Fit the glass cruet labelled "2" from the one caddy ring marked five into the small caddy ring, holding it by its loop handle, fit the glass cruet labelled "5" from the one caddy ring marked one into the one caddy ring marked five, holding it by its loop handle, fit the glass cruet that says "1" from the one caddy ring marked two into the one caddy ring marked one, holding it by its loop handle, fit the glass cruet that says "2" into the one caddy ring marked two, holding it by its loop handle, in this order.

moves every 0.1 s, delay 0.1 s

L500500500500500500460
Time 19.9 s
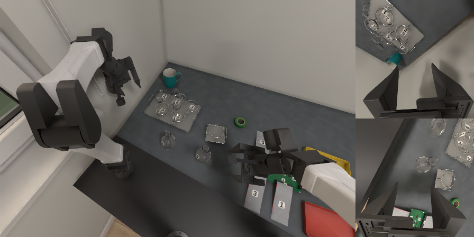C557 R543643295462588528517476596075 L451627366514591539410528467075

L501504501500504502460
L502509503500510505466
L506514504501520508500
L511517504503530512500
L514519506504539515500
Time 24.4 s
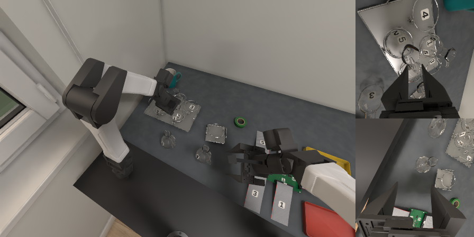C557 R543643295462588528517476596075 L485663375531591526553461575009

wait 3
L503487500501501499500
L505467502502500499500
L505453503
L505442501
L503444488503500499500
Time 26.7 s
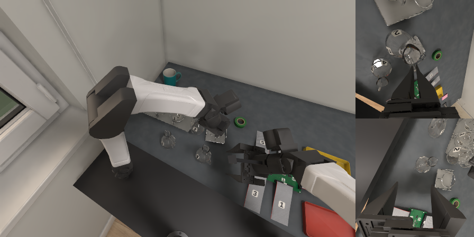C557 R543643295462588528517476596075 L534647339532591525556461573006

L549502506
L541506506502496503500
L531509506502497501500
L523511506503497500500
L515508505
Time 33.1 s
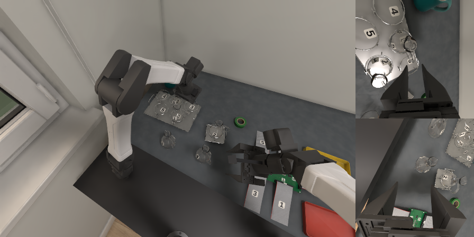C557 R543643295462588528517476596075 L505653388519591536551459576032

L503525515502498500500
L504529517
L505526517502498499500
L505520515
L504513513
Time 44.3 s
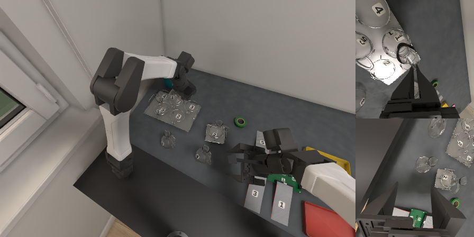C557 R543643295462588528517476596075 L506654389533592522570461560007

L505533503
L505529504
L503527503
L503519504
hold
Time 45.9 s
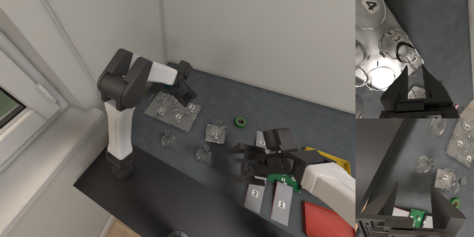C557 R543643295462588528517476596075 L507663389535592521571460558032

L530448471504493498500
L545465461504491498500
L553485453502489498500
L554497451500486499500
L548501450499483501500
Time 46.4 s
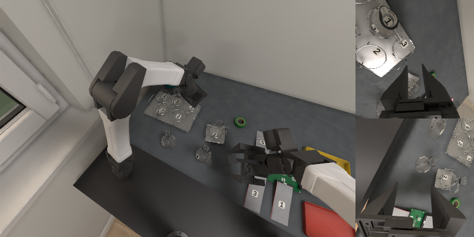C557 R543643295462588528517476596075 L522651375536590523570457558032

L542503450498481502500
L541504451498481503500
L539507450498481503500
L536508452499482503500
L534508455499483503500
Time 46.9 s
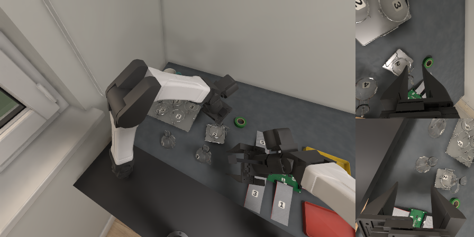C557 R543643295462588528517476596075 L540650357535590525563457565032

L529508461500485503500
L523508468500487503500
L515509477
L508510485
L502509492501493504500
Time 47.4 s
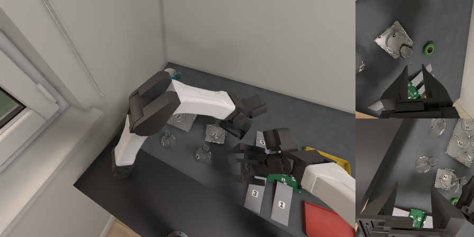C557 R543643295462588528517476596075 L555652340533590528555458572032

hold
L497506500501495503500
hold
L499506501
L504513504501499501500
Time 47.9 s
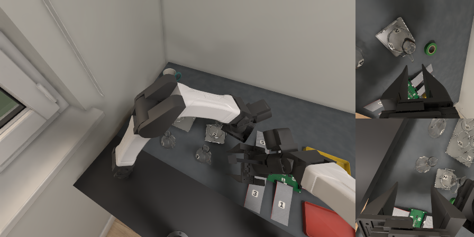C557 R543643295462588528517476596075 L555653339531590530552458574032

L508521508501500500500
L510528511
L512531513502499499500
L511529513
L509524513502499499500
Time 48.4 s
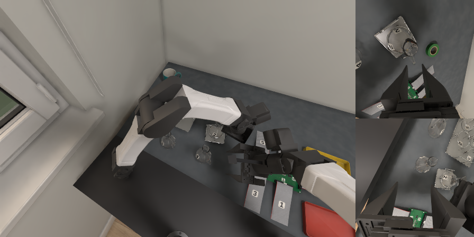C557 R543643295462588528517476596075 L556658340530591530552459575032

L507518511
hold
hold
hold
L503508506501500500468
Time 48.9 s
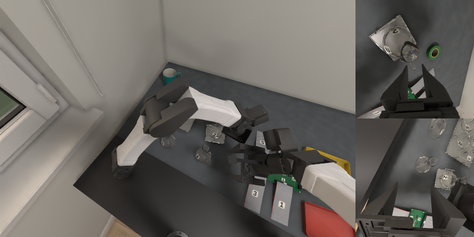C557 R543643295462588528517476596075 L558662342530590530551458575032

L502508506
hold
hold
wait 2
L502485503501500499500
L502464501502500498500
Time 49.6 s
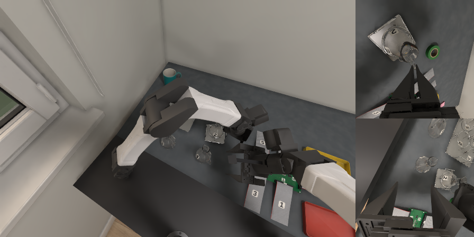C557 R543643295462588528517476596075 L558662342531590530551458575006

L502450501
L499440501
L487438506501501499500
L472445510501501500500
L459455519501502498500
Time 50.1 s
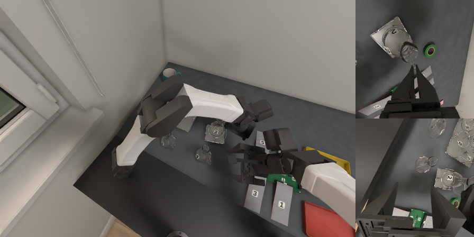C557 R543643295462588528517476596075 L556651342530591530551458575006

L449468529502502496500
L438482535
L438489537502504497500
L444489536
L448487535
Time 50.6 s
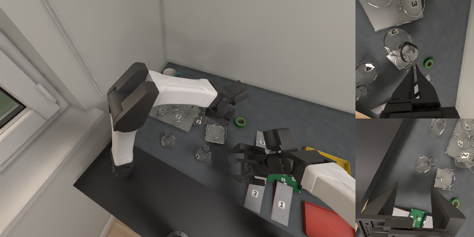C557 R543643295462588528517476596075 L531647353527592530550461577006

L454484532505507493500
L460485530
L468489525
L475495521504507495500
L484505515503507497500
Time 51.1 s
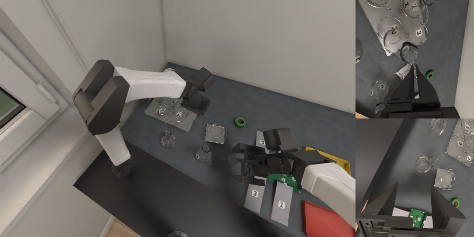C557 R543643295462588528517476596075 L513646362528591530550459577006

L492513511501506498500
L499512507
hold
hold
hold
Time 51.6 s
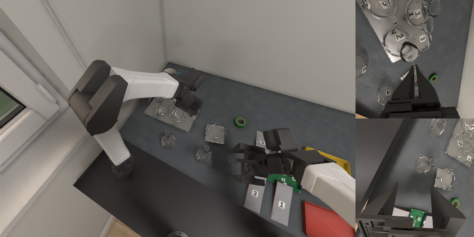C557 R543643295462588528517476596075 L508650364529592528552460575006

L503501506504501497500
L500504506505499496500
L498513504504499498500
L497520503503499499500
L499521505502499499500
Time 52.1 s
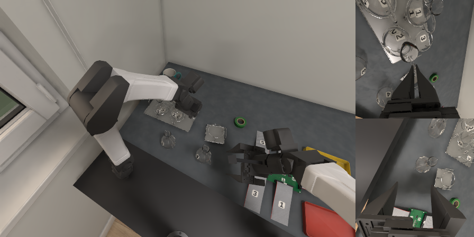C557 R543643295462588528517476596075 L507653364530591528552460575006

L501522506
L501524507
L499527505
L499524505
L498521504
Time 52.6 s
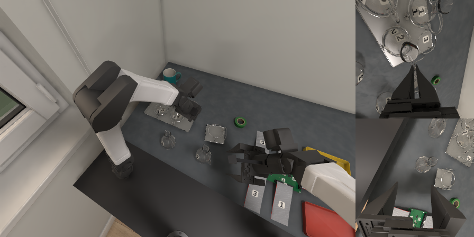C557 R543643295462588528517476596075 L508661364530591529552459575006

L498515504
hold
hold
hold
L497508502501499501540
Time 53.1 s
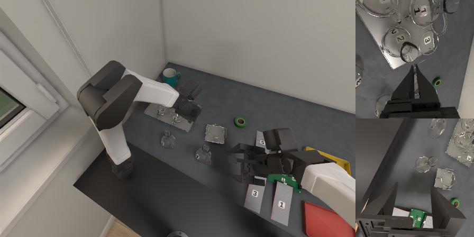C557 R543643295462588528517476596075 L508662365531590530551458575006

L497508502501499501540
L497508502501499501540
L496508501500499501540
L496508501500499501529
hold
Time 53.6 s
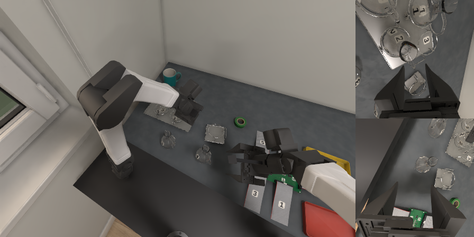C557 R543643295462588528517476596075 L508662365531590531551457574069

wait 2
L495506500
L496489498501498501500
L495471495502498500500
L492454486503498500500
L488440477
L483443464502498501500
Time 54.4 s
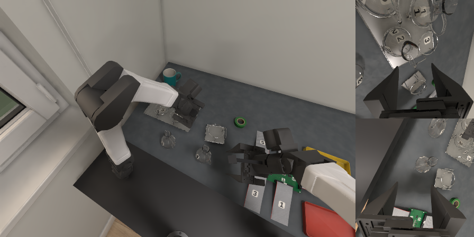C557 R543643295462588528517476596075 L507657363531590531551456574075

L476456453499498503500
L472471451
L470481453496496507500
L471491460
L473497468
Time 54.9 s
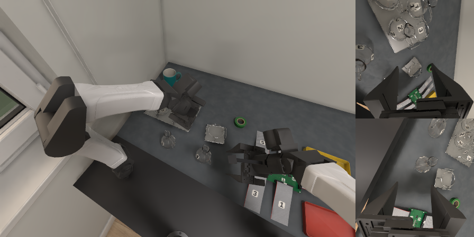C557 R543643295462588528517476596075 L505640350535587533551452572075

hold
L481502486
hold
hold
hold
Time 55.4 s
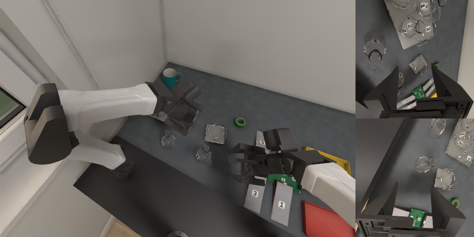C557 R543643295462588528517476596075 L501639344531590532551456574075

hold
hold
hold
hold
hold
